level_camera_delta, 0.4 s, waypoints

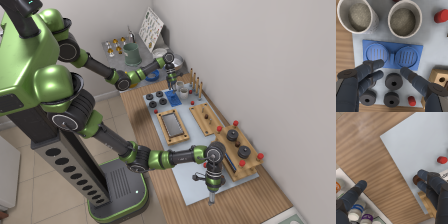R 157 924 317, 1 100 1, 9 -1 100, 94, tips 0 -56 145, 12 55 147, -12 55 147. L -4 988 1062, 0 100 0, 34 0 -94, 30, tips 0 24 145, 12 -23 146, -12 -23 146. Base. Camera 1085, -3 76 65, 100 4 0

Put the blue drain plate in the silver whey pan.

R500529500500500500501t500500500i500500500m500500500 L500530500500500500501t500500500i500500500m500500500 B500500500
